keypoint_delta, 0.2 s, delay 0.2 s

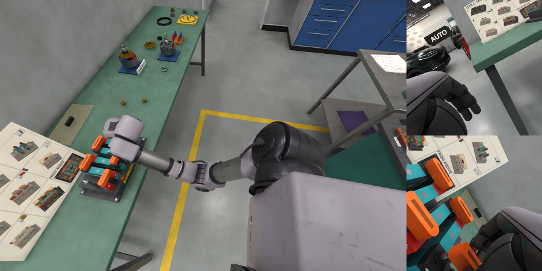R -355 576 350, -8 91 41, -98 -14 11, 15, tips 15 32 124, 22 62 125, 5 61 126, -12 43 56, -28 40 51. L -121 729 -325, -27 94 19, 95 29 -9, 42, tips 15 -18 124, 23 -75 125, 5 -75 125, -13 -76 122, -34 -76 109. Base. Camera 1527, 0 86 52, 100 0 0

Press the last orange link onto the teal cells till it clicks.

R499505499485498503514502500t502520493i499491497m500490496r500499501l500500500 L500500500504501500495499501t500500500i500500500m500501500r500500500l500500500 B500500500
